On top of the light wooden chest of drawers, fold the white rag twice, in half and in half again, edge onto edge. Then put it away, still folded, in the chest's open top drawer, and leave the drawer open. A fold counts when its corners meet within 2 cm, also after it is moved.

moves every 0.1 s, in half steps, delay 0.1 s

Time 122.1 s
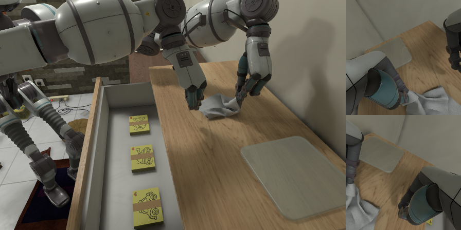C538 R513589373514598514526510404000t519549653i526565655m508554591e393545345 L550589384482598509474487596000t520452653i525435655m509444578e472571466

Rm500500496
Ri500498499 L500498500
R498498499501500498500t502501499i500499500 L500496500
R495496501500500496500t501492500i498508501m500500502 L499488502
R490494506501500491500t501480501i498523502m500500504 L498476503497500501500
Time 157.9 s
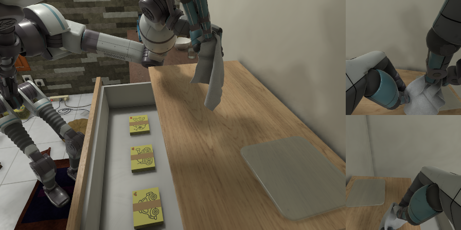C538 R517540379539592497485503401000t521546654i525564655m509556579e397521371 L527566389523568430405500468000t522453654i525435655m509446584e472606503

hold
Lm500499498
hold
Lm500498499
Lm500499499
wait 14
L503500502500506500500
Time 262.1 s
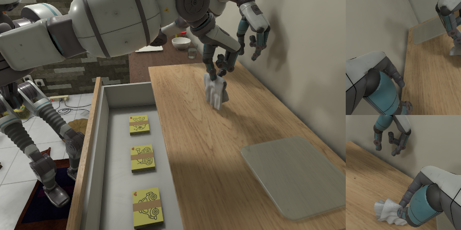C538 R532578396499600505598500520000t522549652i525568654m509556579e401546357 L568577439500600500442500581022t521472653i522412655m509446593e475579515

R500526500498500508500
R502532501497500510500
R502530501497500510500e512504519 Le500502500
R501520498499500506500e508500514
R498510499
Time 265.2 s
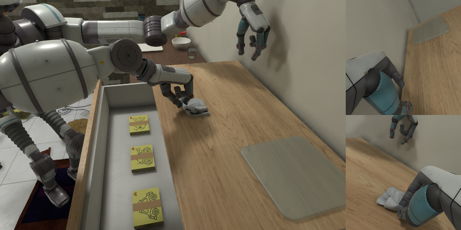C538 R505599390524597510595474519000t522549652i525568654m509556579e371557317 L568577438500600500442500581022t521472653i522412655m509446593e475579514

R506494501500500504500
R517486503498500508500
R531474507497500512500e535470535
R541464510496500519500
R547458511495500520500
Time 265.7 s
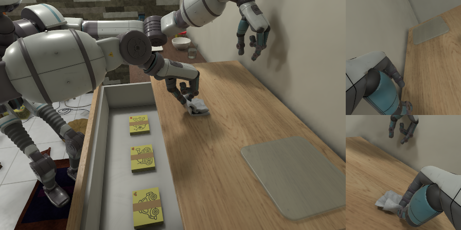C538 R511594391515599508597484519000t522549652i525568654m509556579e378552325 L568577438500600500442500581022t521472653i522412655m509446593e475579515

R548456513496500519500
R551458512497500517500
R552458510497500512500
R553460513498500508500 L500500500
R551464512497500505500e548482573
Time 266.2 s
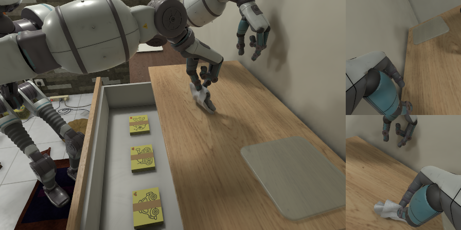C538 R524583394500600506598498520000t522549652i525568654m509556579e393547344 L568577438500600500442500581022t521472653i522412655m509446593e475579515

R548472510e540486566
R544478508e535492558
R534488506498502499500e526498546
R521492503e513494529
R509498501
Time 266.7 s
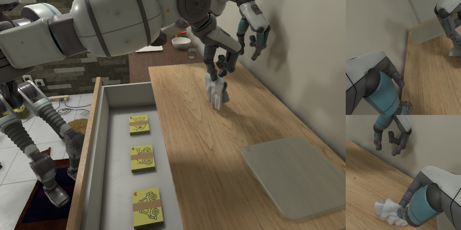C538 R533578397498600505598501520000t522549652i525568654m509556579e401545359 L568577438500600500442500581022t521472653i522412655m509446593e475579514

hold
hold
hold
R503506499
R503514499501500503500
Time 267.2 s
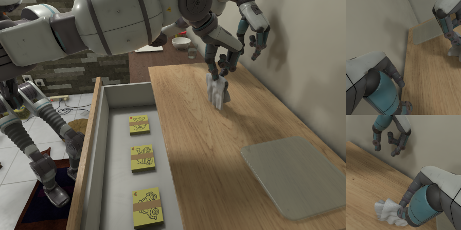C538 R534578397499600505598500520000t522549652i525568654m509556579e402545359 L568576438500600500442500581022t521472653i522412655m509446593e475579514

R500526500500500504500
R498532499500500504500
R490532497500502500500
R480530495500504496500
R468526491503504488500
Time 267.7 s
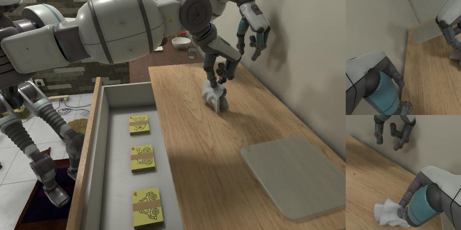C538 R533585396498600505598502519000t522549652i525568654m509556579e402548358 L568577438500600500442500581022t521472653i522412655m509446593e475579514

R459524490504504481500
R458524489502506480500
R458528492504506481500e442498429
R462530494503504483500e451504438
R463528492504502486500e456510448
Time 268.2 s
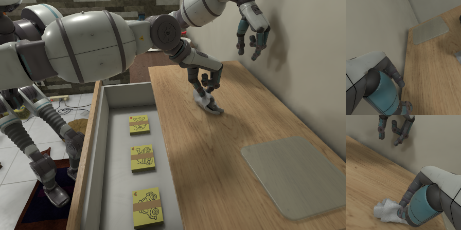C538 R522593393516598507598483513000t522549652i525568654m509556579e386550334 L568576438500600500442500581022t521472653i522412655m509446593e475579515

R468528495503502488500
R474528496502502489500 L500502500
R482518499502502492500
R488514497
hold
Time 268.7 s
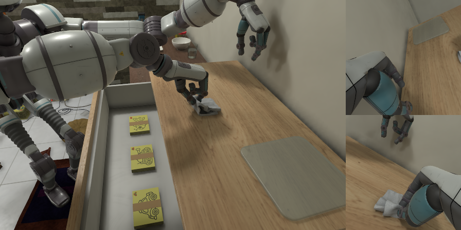C538 R516598392525596508596474511000t522549652i525568654m509556579e379553326 L568577438500600500442500581022t521472653i522412655m509446593e475579515

R500502500500500500500
R500500500
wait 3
R498502499
hold
R497502498
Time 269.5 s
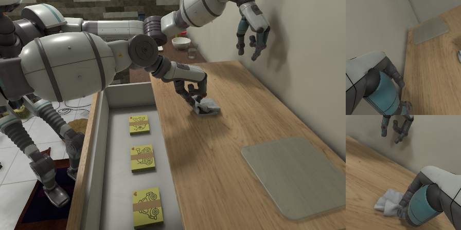C538 R516599392525597508596474511000t522549652i525568654m509556579e379553325 L568577438500600500442500581022t521472653i522412655m509446593e475579515

R497502498
hold
hold
R500500500
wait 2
Rt502523490i504476489m500499503
Rt500505498i500494497m500500507
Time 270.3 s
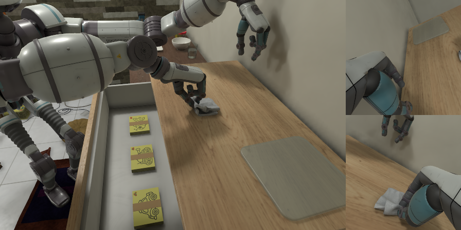C538 R515599392525597508596474511000t522549652i525568654m509556579e378553325 L568577438500600500442500581022t521472653i522412655m509446593e475579515

Rt500492501i499507500m500499512
Rt500490501i499509501m500500506
Rt500489502i499510502m500500503
Rt499495501i499504501m500500503
Rt500499500m500500503
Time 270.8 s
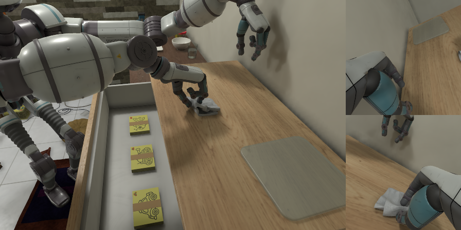C538 R515599392525596508596474511008t521538653i524578655m509555590e378553325 L568577438500600500442500581022t521472653i522412655m509446593e475579515

Rt500501500m500500503
Ri500499500
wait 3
Rt500497500i500503500
Rt500494500i499506500
hold
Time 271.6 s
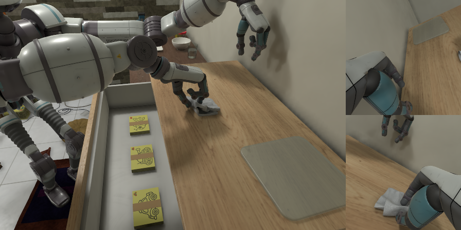C538 R515599392525596508596474511008t521537653i523578655m509555593e378553325 L568577438500600500442500581022t521472653i522412655m509446593e475579515

hold
hold
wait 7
R496500500502500489500
R494502499502500480500
R492502498502500478500
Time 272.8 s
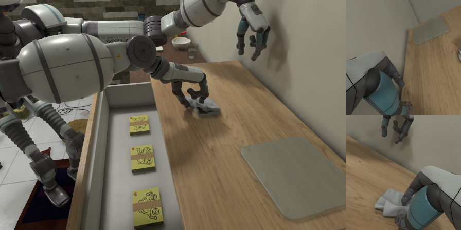C538 R515599392530595509595469510015t521533653i523583655m509555593e376555322 L568577439500600500442500581022t521472653i522412655m509446593e475579515

R493502500502500478500
R495502501e484520484
Re496504495
R502500501501500498500 Le499498502
Rt500503500i500497500
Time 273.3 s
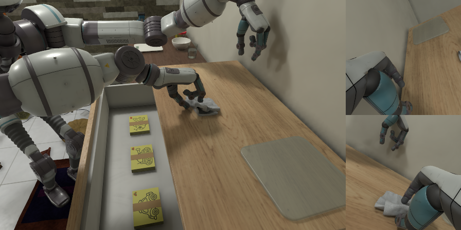C538 R514600392541591510590458510015t521533653i523583655m509555593e373560319 L568577438500600500442500581022t521472653i522412655m509446593e475580514

Rt500504499i501496499
R498504499t501515496i502485496m500500498
R500500500t500501500i500498500m499500500
Rt500500501i500499500
Rt500508498i501492498m500500498
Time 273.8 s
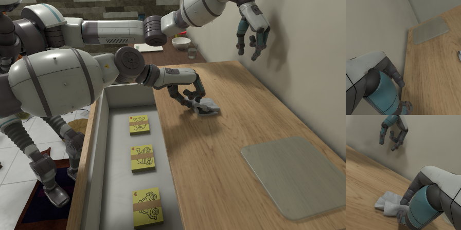C538 R514599392542590510590457510003t522541652i524575654m508555592e373559319 L568577438500600500442500581022t521472653i522412655m509446593e475579515

Rt502521493i503479493m501500496
R500502500t503530488i505472488
Rt500496502i499506502m500500503
Rt501509498i501493498m500500501
R500502500t502522491i503480491m500500497
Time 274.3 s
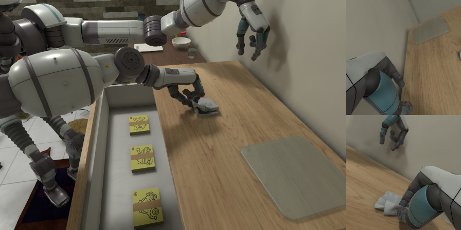C538 R514600392542590510590457510000t522547651i526568652m509554590e373559319 L568577438500600500442500581022t521472653i522412655m509446593e475579515

Rt503530487i505472486
Ri505472486m500500496
Rm500500496
Rt504529487i505471486m500500496
Rm500500496
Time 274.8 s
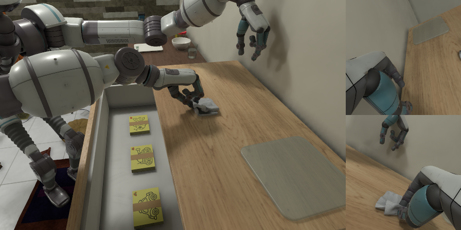C538 R514600392542590510590457510000t522549651i525568653m509555585e373560319 L568577438500600500442500581022t521472653i522412655m509446593e475579515

Rt504530486m500500496
Rt504531486i506470485
Rm500501497
hold
hold
hold
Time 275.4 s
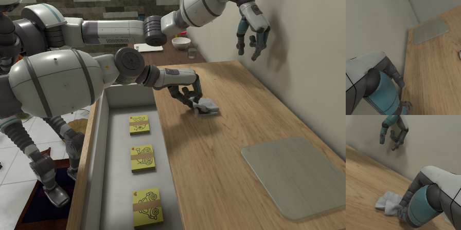C538 R514600392542590510590457510000t522548652i525567653m509556579e373560319 L568577438500600500442500581022t521472653i522412655m509446593e475579515

R506492501499500506500
R515482502498502511500
R526466506498504520500
R534456509498506527500
R536444510497506528500t504532486
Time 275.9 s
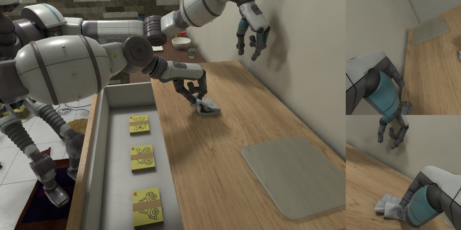C538 R519594393529595508595470508000t522548652i525567653m509556578e380550327 L568577438500600500442500581022t521472653i522412655m509446593e475579515

R533442508497506528500
R526436504497504528500i506469485e545454569
R521438501499502525500
R515448502499500518500t504532485
R509468501497500512500t504533485i506468484
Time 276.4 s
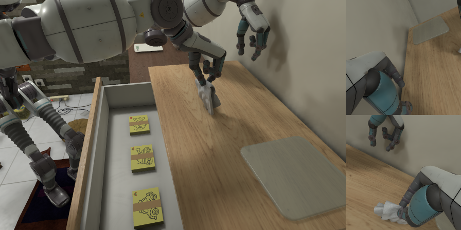C538 R524578394506600506600494506000t522548652i525567654m509556578e391541344 L568577439500600500442500581022t521472653i522412655m509446593e475579515

R504484500
hold
Rt504534484
Ri506468483
hold
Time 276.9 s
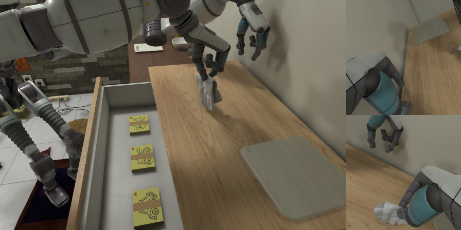C538 R525576394503600505600496506000t522548652i525567654m509556578e392540346 L568577438500600500442500581022t521472653i522412655m509446593e475579515

hold
hold
hold
hold
hold
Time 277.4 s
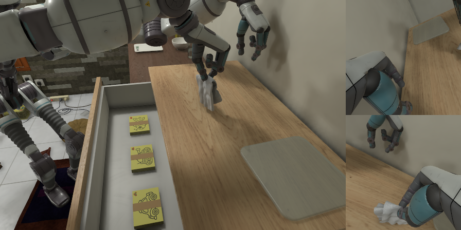C538 R525576394503600505600496506000t522548652i525567654m509556578e392540346 L568577438500600500442500581022t521472653i522412655m509446593e475579515

hold
hold
hold
hold
hold
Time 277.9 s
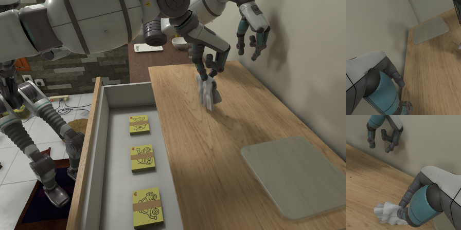C538 R525576394503600505600496506000t522548652i525567654m509556578e392540346 L568577438500600500442500581022t521472653i522412655m509446593e475579515

hold
hold
hold
hold
R491500492500506500500
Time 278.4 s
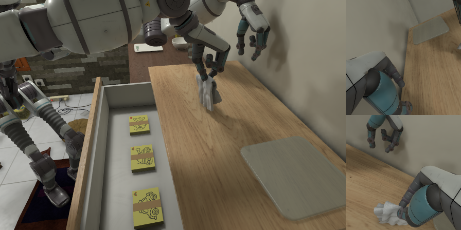C538 R525576394503600505600496506000t522548652i525567654m509556578e392540346 L568577438500600500442500581022t521472653i522412655m509446593e475579515

R478498482500512500500
R460496469500520500500e466472468
R445494460500530500500e449458460
R432492450500538500500e439452457
R424492443497542501500
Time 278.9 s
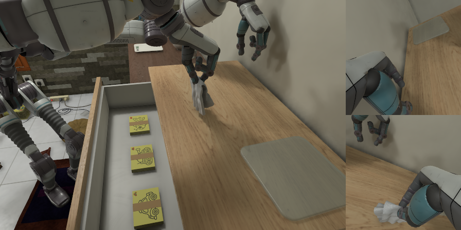C538 R513576385505600504598496483000t521548652i525567654m509556578e381532337 L568577438500600500442500581022t521472653i522412655m509446593e475579515

R422492440497544501500
R419496440498544503500e440460469
R421500441498544503500e449480468
R424502443496544502500e458500466
R426512444498542503500e462500470
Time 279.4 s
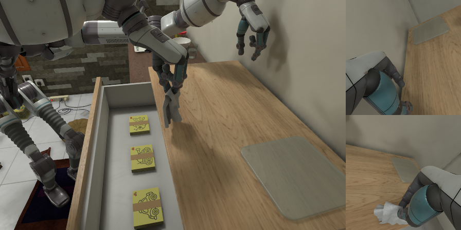C538 R492575369506600500583495445000t521548652i525567654m509556578e366525326 L568576439500600500442500581022t521472653i522412655m509446593e475579515

R429520446498540503500e467514469
R431522447498540503500e473526468
R431526447498540503500e471514474
R432526446498540503500
R431524447497540505500
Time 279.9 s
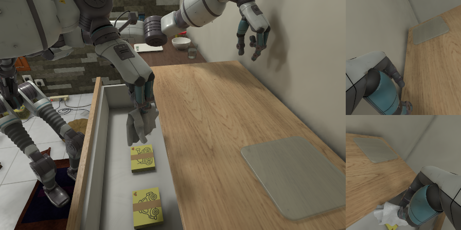C538 R473581354505600497558495418000t521548652i525567654m509556578e356528317 L568577438500600500442500581022t521472653i522412655m509446593e475579515

R437524453497536505500
R451520461498530503500e478498489
R465516472498522503500
R478508482500514504500
R488504493501506503500
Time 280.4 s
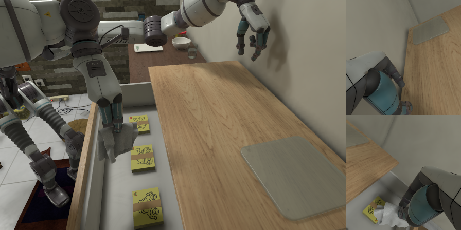C538 R461586344503600495536495407000t521548652i525567654m509556578e350529314 L568577438500600500442500581022t521472653i522412655m509446593e475579515

hold
R500500500499500502500
hold
hold
hold
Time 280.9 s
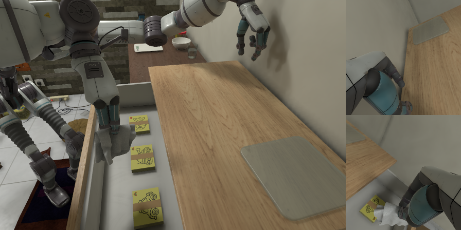C538 R461586344502600495535495407000t521548652i525567654m509556578e350529314 L568577438500600500442500581022t521472653i522412655m509446593e475579515

hold
hold
hold
hold
hold
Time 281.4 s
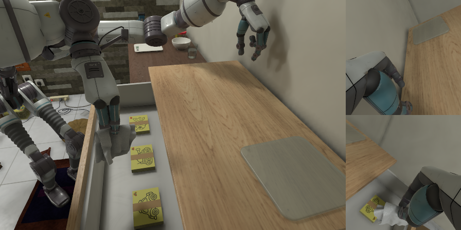C538 R461586344502600495535495407000t521548652i525567654m509556578e350529314 L568577438500600500442500581022t521472653i522412655m509446593e475579515

hold
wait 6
R500502500
R500514500
R499528497
R499552495503500499500e501520491
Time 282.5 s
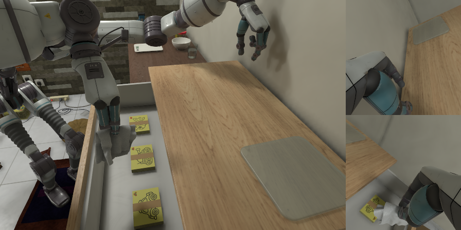C538 R460588344502600495535495407000t520548652i525567654m509556578e351531313 L568577438500600500442500581022t521472653i522412655m509446593e475579515

R499570495504500500500
R499582495503500502500
R499588495503500502500e507540488
R499588495504500500500e506538490
R498584496504500500500e506540490
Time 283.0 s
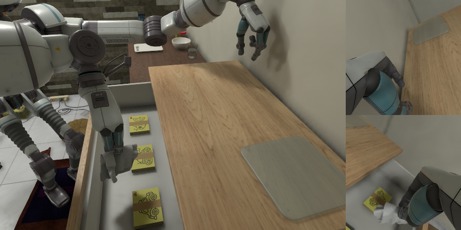C538 R460608342500600498535498407000t520548652i525567654m509556578e352540310 L568577438500600500442500581022t521472653i522412655m509446593e475579515

R498576496504500500500e503542488
R499564495506500501500e503538490
R499552497506500501500e505526496
R501540498506500501500
R500524500
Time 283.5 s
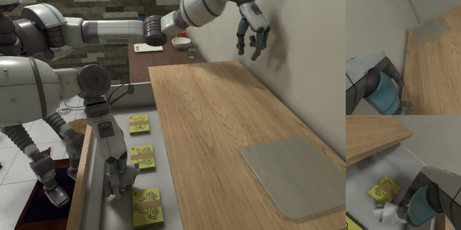C538 R460626342499600503535503407000t520548652i525567654m509556578e353549308 L568577438500600500442500581022t521472653i522412655m509446593e475580514

R501512498502500501500
R498508499502500501500
hold
hold
hold
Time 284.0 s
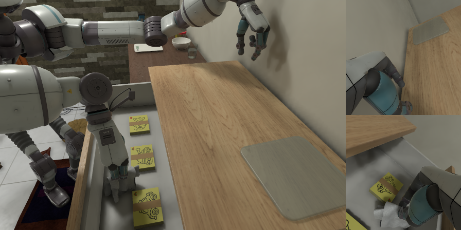C538 R460629341498600505535505407000t520548652i525567654m509556578e353550308 L568577438500600500442500581022t521472653i522412655m509446593e475579514

hold
hold
R498504508497502498500
R495508516492502498500
R494514526488504497500
R491520534482506494500
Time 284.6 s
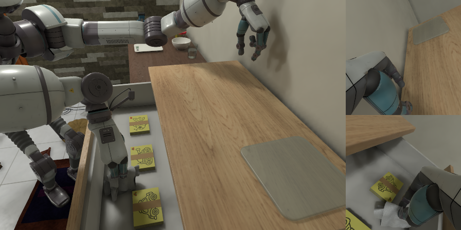C538 R459630343500600501534501406000t520548652i525567654m509556578e354550308 L568577438500600500442500581022t521472653i522412655m509446593e475579514

R491526539481506493500
R491526539480506495500
R489528538481506496500e547498530
R490530536481504496500e547504530
R492528530484504495500e541510525
